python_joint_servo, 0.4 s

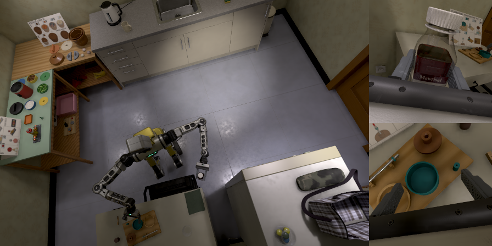R joints 110 70 -109 116 54 -83 -95, 495 -394 97, 54 -42 -73, -61 -79 1, 107. L joints -17 73 12 121 -32 14 -75, 470 265 148, 77 -64 0, -64 -77 0, 55. Torso joints 221. Base. Camera 632 279 1795, -37 5 -93, 46 88 -13
right.servo_j([1.928, 1.219, -1.898, 2.020, 0.936, -1.452, -1.651])
right.gripper.move(0.107)
left.servo_j([-0.301, 1.265, 0.207, 2.115, -0.560, 0.244, -1.305])
left.gripper.move(0.055)
torso.move(0.221)
base.move(0.000, 0.000, 0.000)

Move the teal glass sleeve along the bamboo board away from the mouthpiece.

right.servo_j([1.881, 0.951, -1.863, 1.915, 0.976, -1.714, -1.283])
left.servo_j([-0.303, 1.266, 0.210, 2.116, -0.560, 0.244, -1.304])
left.gripper.move(0.045)
